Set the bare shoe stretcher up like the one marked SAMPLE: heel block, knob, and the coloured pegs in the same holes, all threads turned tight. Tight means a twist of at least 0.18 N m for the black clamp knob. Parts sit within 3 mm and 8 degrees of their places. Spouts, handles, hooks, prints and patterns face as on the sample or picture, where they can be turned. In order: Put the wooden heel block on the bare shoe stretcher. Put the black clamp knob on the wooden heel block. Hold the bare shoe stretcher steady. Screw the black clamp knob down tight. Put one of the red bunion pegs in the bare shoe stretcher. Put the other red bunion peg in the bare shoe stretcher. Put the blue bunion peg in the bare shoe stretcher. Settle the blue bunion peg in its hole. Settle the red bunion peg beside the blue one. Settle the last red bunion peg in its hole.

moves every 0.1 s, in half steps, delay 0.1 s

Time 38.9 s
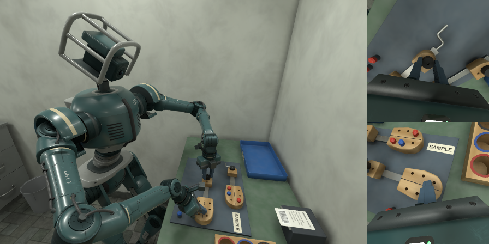C524 R523658384561577520532500405000e443594318 L532656432500600500593500537028e522590506

L500500500500502500500
hold
hold
L502500500500476500510
L502500500500450500500
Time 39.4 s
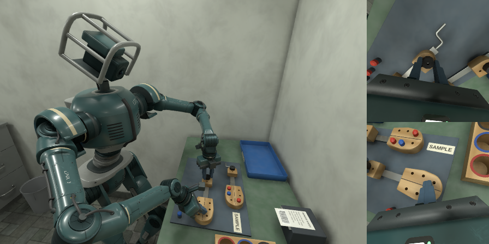C524 R523658384561577520532500405000e443594318 L532656432500600500594500535028e522589506

L500500500500422500500
L500500500500402500500
L502502500500392500500
L502502500500388500500
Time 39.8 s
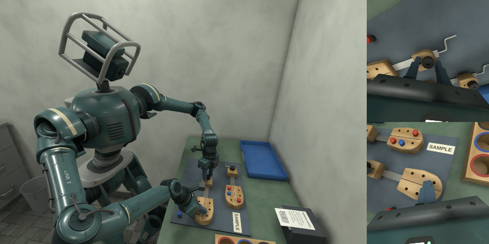C524 R523658384561577520532500405000e443594318 L532655432500600500555500583038e521592506

L500500500500386500500
L500500500500388500500e498506500
L502500500500388500500
L502502500500388500500
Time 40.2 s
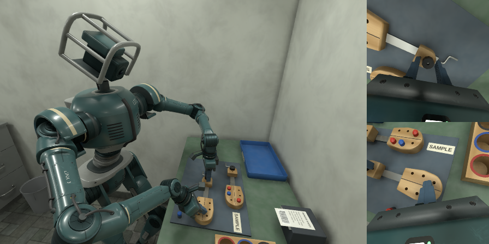C524 R523658384561577520532500405000e443594318 L532655432500600500476500597038e520594506

L500502500500388500500
L500500500502388498500
L500500500502388498500
L502502500500390500500
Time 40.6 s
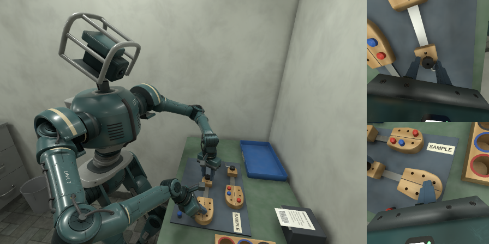C524 R523658384561577520532500405000e443594318 L532655432500600500417500556038e520596506

L502502500500388500500
L500500500500388498500
L500500500500388498500
L500500498500388500500
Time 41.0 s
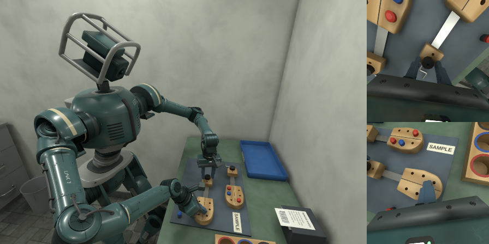C524 R523658384561577520532500405000e443594318 L532655432500600500402500479038e518599506

L502502498500390500500
L502502500500388500500
L500502500500388500500
L500502500502388500500
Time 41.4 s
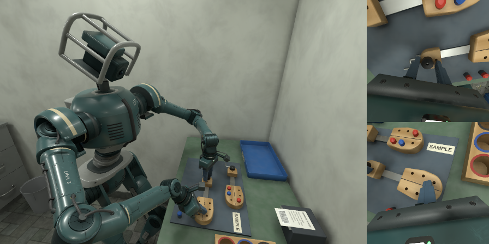C524 R523658384561577520532500405000e443594318 L532655432500600500458500409038e516604505

L500500500502388498500
L502500500500388498500
L500500500500388500500
L500500500500388500500
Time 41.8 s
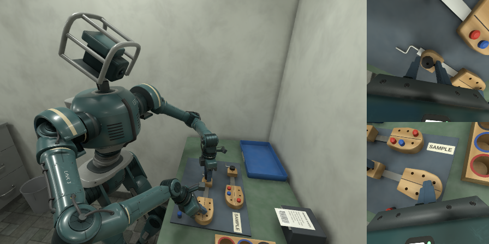C524 R523658384561577520532500405000e443594318 L532655432500600500538500408038e513609505

L500502500500388500500
L500502500502394500500
L500502500502410500500
L502500500500440498462
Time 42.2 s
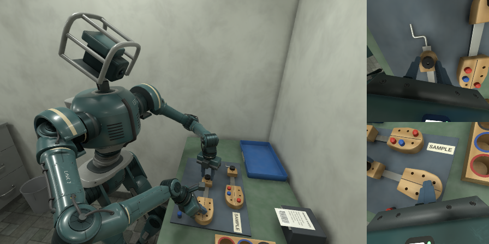C524 R523658384561577520532500405000e443594318 L532655432500600500593500462038e511613503

L502500500500488500500
L502500500500534500500
L500502500500576500500
L502502500500600500500
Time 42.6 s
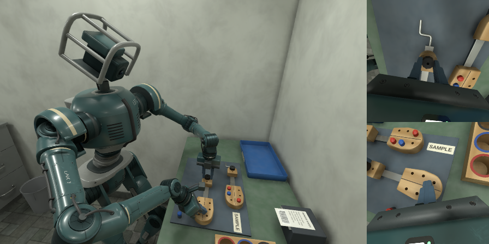C524 R523658384561577520532500405000e443594318 L532655432500600500592500461027e511612504

L502502500500610502500
L502502500500612502500
L502502500500612502500
L502502500500612502500
